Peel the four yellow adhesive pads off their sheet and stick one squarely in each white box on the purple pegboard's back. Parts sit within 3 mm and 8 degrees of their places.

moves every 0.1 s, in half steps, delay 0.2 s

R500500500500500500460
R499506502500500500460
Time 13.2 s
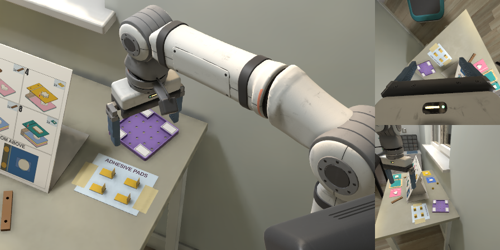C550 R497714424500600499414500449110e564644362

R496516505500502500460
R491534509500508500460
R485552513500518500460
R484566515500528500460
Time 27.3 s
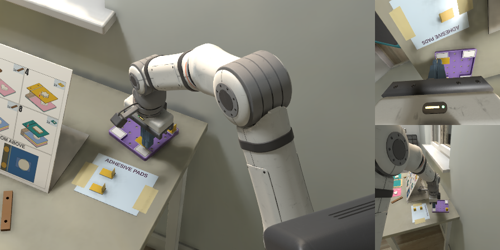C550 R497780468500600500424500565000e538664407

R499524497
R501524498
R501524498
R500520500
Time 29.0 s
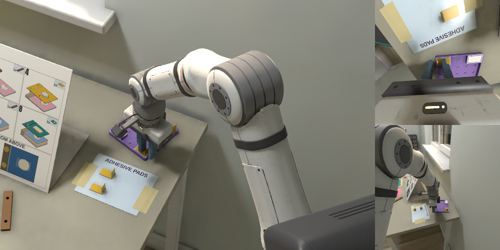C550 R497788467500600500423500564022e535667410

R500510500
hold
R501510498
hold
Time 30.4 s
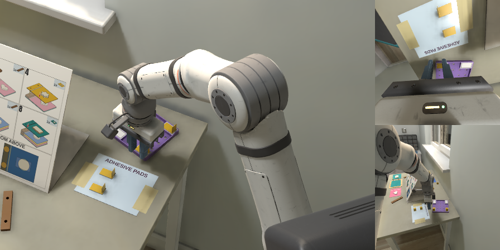C550 R489779458500600500417500555022e534662400

R444508436498480499500
R460514454499488502500
R474516470499494502500
R489516486
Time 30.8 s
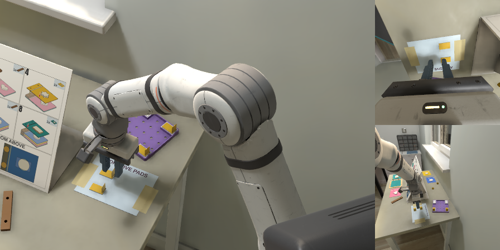C550 R476779443501600500409501541022e528662395

R495512496
R500506500
hold
hold
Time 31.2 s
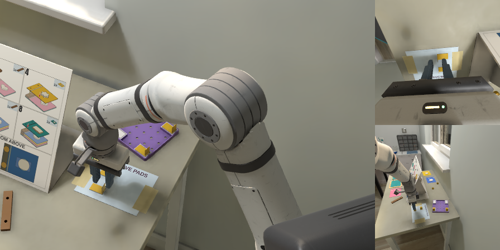C550 R474782441500600500408500540022e526663395

R500500500
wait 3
R500506500
R500514500
R500522500
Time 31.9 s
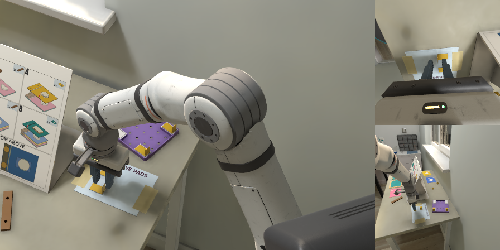C550 R474783441500600500408500540022e526663395

R500526500
R500524500
R500520500500500500478
R500512500
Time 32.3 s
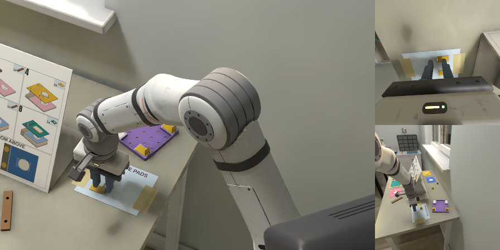C550 R474788441500600500408500540022e524665397

R500508500
hold
hold
hold
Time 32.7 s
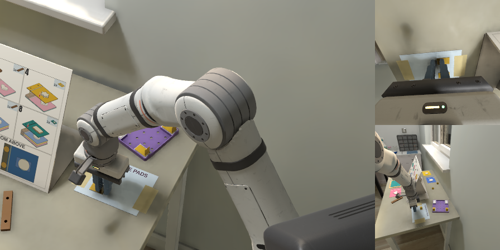C550 R474790441500600500408500540002e523666398

hold
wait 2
R500492500
R502482501
R505468513500502500500
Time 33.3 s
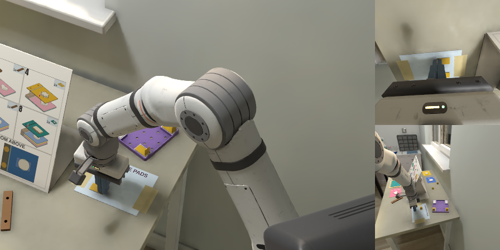C550 R474789441500600500408500540000e524666397

R506460529500506500500
R511458556500514500500
R516462578500520500500
R519472595500524500500
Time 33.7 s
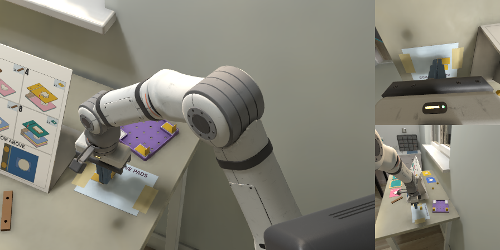C550 R475781449500600500411500546000e527664398

R521480605500524500500
R522490608500524500500
R521498601500522500500
R515506576501516498500
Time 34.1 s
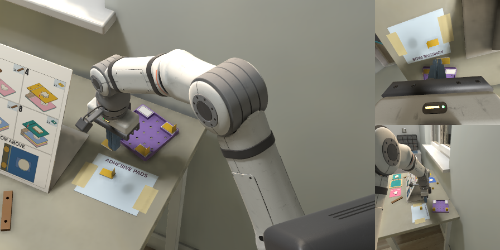C550 R479777469500600499419500559000e529669408

R509512551
R504514524502502501500
R501512507
R500506500
